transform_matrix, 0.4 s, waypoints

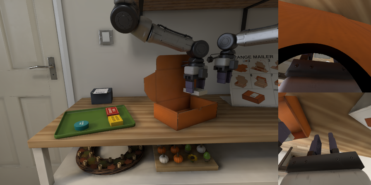R 332 -161 154, 0 1 -100, 48 -88 -1, 24. L 298 -15 125, -1 -1 -100, 48 -88 0, 54. Base. Camera -381 241 288, 97 0 -25, -1 -100 -3
right matrix: 0.879 0.476 -0.002 0.332 0.476 -0.879 0.007 -0.161 0.002 -0.008 -1.000 0.154; gripper: 0.024
left matrix: 0.878 0.479 -0.005 0.298 0.479 -0.878 -0.008 -0.015 -0.009 0.005 -1.000 0.125; gripper: 0.054
base: 0.000 0.000 0.000

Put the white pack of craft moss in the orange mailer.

right matrix: 0.879 0.476 -0.002 0.332 0.476 -0.879 0.008 -0.161 0.001 -0.008 -1.000 0.154
left matrix: 0.878 0.479 -0.004 0.300 0.479 -0.878 -0.009 -0.012 -0.008 0.006 -1.000 0.071; gripper: 0.052
